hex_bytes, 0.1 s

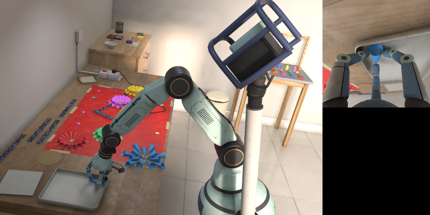R -165 948 1098, -21 98 6, -74 -11 -66, 37, tips 0 -27 146, 23 13 147, -23 13 147. Base. Camera 1722, 6 45 89, 99 -13 0

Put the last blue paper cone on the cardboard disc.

8067FB7F8800800800BC4800800800800800800800800800800800800
